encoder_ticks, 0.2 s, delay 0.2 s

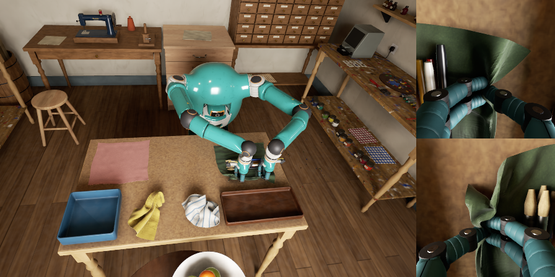R joints 122 22 -86 55 -75 87 59, 564 57 14, -11 0 -99, -99 1 11, 0, tips 0 -5 142, 12 7 144, -12 7 144. L joints 108 59 -75 85 -82 90 50, 563 182 15, -10 -1 -100, 100 0 -10, 0, tips 0 6 143, 12 -6 145, -12 -6 145. Torso joints 370. Base. Camera 1290 -266 1000, -71 14 -69, 13 99 7
3437,2300,1072,2677,1195,3037,2716,0,0,-5,142,12,7,144,-12,7,144,3282,2719,1193,3011,1110,3072,2617,0,0,6,143,12,-6,145,-12,-6,145,370,0,0,2048

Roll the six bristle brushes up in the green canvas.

3443,2308,1075,2692,1198,3041,2725,0,0,3,139,12,-1,142,-12,-1,142,3285,2724,1196,3019,1115,3078,2622,0,0,-3,139,12,2,142,-12,1,142,370,0,0,2048
